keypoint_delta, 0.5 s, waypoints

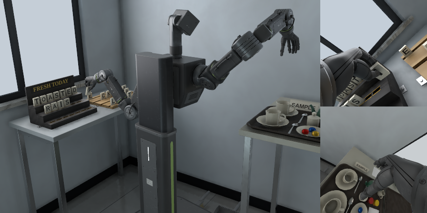R 602 293 1633, 0 100 0, 71 0 71, 81, tips 13 -10 103, 18 89 104, 3 90 105, -11 90 102, -24 88 86. L -486 586 2151, -44 88 20, 70 47 -55, 6, tips 13 -29 104, 20 -47 105, 5 -47 105, -8 -35 47, -19 -35 42. Base. Camera 713, -1 32 95, 100 3 0

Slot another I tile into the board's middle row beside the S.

R500500500 L434514406495498499503503493t501485494i499506497m499507497r500500500l500500500 B500500500
